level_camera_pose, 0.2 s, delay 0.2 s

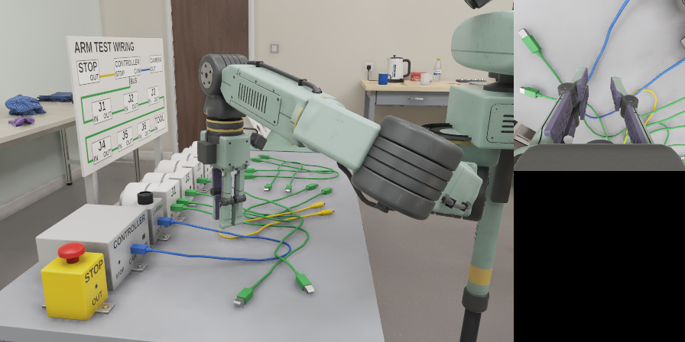R -59 297 747, -2 100 -1, -59 0 80, 30. Base. Camera 398, 0 28 96, 100 0 0
R485574437498600499441500580030 B500500500

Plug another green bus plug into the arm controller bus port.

R491576422500600499421500561030
